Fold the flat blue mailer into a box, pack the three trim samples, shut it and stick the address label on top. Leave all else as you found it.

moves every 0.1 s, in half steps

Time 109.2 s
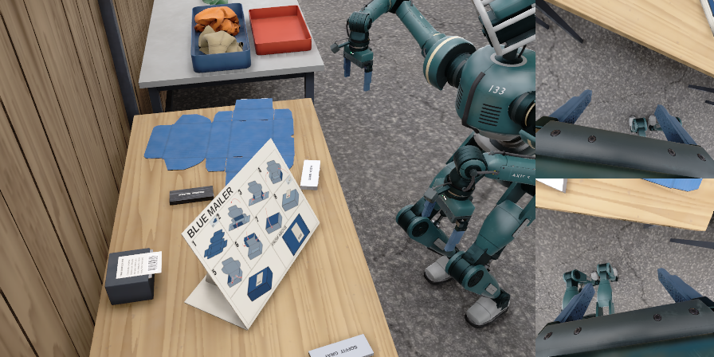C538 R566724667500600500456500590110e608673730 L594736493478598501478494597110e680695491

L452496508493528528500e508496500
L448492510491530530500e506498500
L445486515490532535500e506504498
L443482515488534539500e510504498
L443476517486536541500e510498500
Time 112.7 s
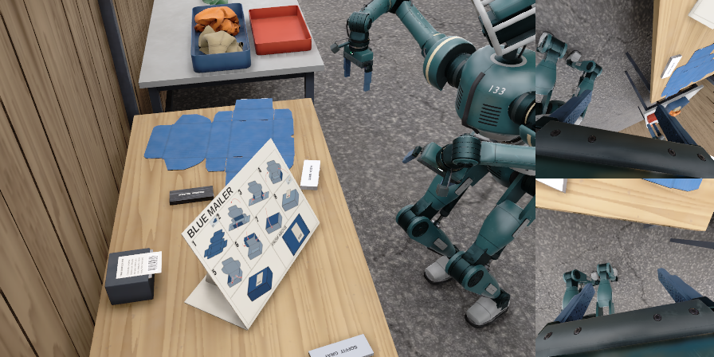C538 R566724667500600500456500590110e608673730 L597724537481578560420452537110e681686493

L534522448449554518500
L529514447453550514500
L525508445456544510500
L521504447462540506500
L520500451466536504500
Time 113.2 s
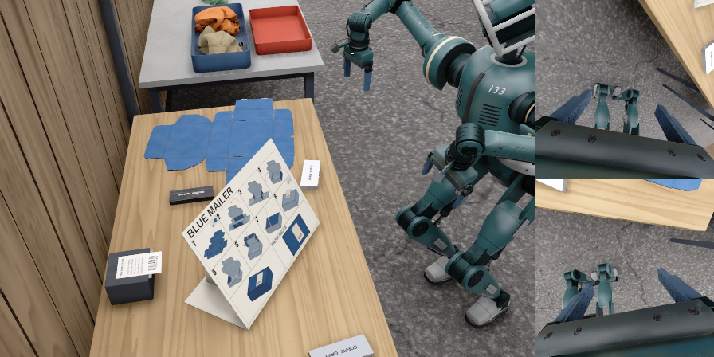C538 R566724667500600500456500590110e608673730 L604727524492594533449467580110e682684494

L518498455470530501500
L516496461474526499500
L512496465478522499500
L509496472482518499500
L507494478486512499500
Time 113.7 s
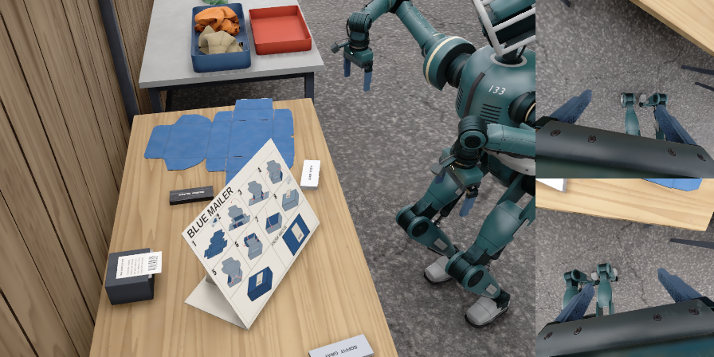C538 R566724667500600500456500590110e608673730 L608726513497599511472489595110e683682494

L505496486490508498500
L504498492494506498500
hold
hold
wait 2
R496500498498498502500
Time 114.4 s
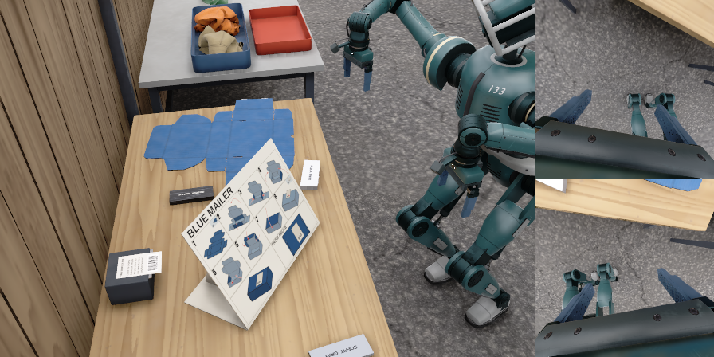C538 R566724667500600500456500590110e608673730 L609726511498600507475493597110e683681494

R492502494496496506500
R486502491494496508500e502498502
R479502489492494510500e504496502 Le498506498
R475502485491492514500e504500502
R471502481489488519500e504504504
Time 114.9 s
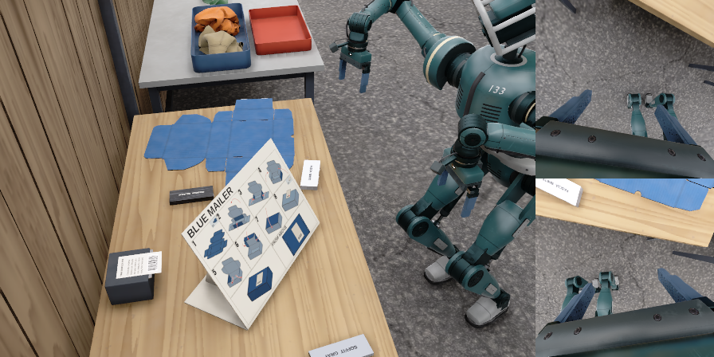C538 R562724664492599494451502587110e608673730 L608726512498600507475493596110e683682494

R467500478489486523500e504504506
R463498474487484525500e504506506
R459494470485482529500e506506506
R456488468484480533500e508508508
R456482466484476535500e508508510
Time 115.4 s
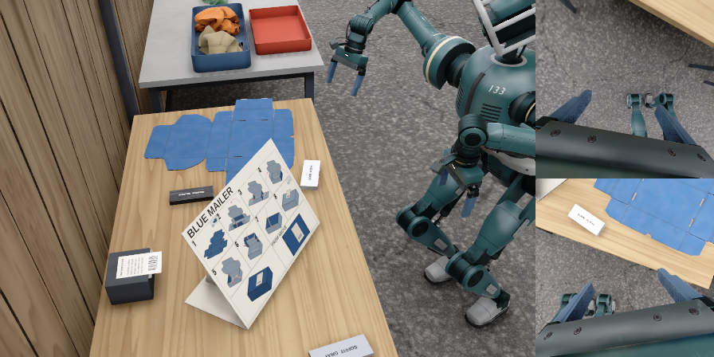C538 R551723657470593478438498578110e610674732 L609726511498600507475493596110e683682494

R456476462484474539500e506508508
R456470460484472543500e508510508
R456462460486468549500e508512510
R456452464491464557500e511516514
R455440470495462566500e513520515
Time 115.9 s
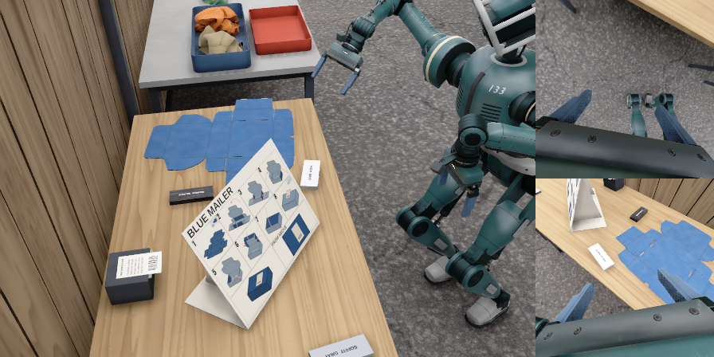C538 R538712645441565452422471556110e612677734 L608726512498600507475493597110e683682494

R459430476500458574500e515526517
R471424475504456580500e515528517
R487420473506458586500e513530517
R505418472510458592500e509536516
R517418475510462590500e505544516
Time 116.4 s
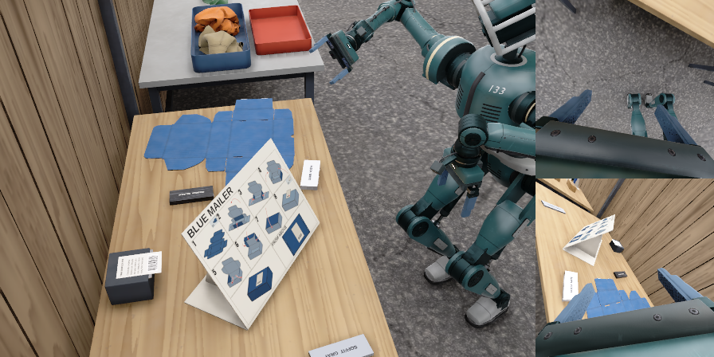C538 R533693639432521430447419527110e615685739 L608726511498600507475493596110e683682494

R523426481508468584500e497552512
R529436481508474582500e490552508
R539444474508474582500e482550503
R555452467512474584500e478550499
R564460463512474586500e474546497
